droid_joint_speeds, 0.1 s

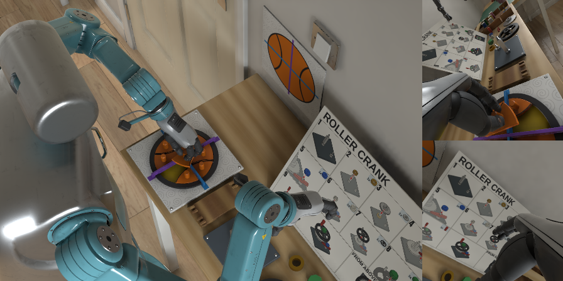R joints 41 28 -9 126 30 -115 26, 476 -263 234, 0 0 -100, 100 0 0, 96, tips 15 -12 123, 21 106 124, 4 106 125. L joints 39 44 -63 136 35 -70 25, 333 79 73, 1 0 -100, -61 80 0, 6, tips 15 -37 124, 21 -57 125, 4 -57 125. Torso joints 331. Camera 130 -782 1576, 16 49 -86, 93 -37 -4

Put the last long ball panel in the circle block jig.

[-0.04, 0.00, 0.00, 0.00, -0.01, 0.03, 0.00, 0.00, 0.000, 0.000, 0.000, 0.000, 0.000, 0.000, 0.000, 0.000, 0.000, -0.24, -0.11, -0.27, 0.11, -0.51, -0.07, 0.19, 1.00, 0.000, 0.000, 0.000, 0.000, 0.000, 0.000, 0.000, 0.000, 0.000, 0.011]
